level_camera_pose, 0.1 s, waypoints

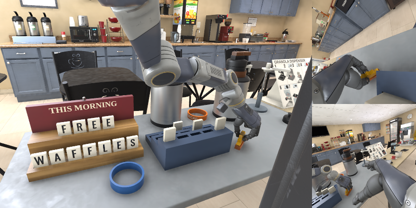R 476 125 370, -53 58 62, 58 -28 77, 96, tips 15 -12 123, 21 106 124, 4 106 125, -13 107 122, -28 104 102. L 348 378 599, 7 96 27, -84 -9 54, 9, tips 15 -32 125, 24 -55 126, 6 -57 125, -10 -40 66, -21 -39 60. Base. Camera 1173, 1 39 92, 100 -2 0
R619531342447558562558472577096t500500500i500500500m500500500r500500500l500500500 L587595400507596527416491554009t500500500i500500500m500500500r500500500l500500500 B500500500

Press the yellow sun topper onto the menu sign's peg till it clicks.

L587594400506596526417490555000t502485496i499507498m500505498r500500497l501500497
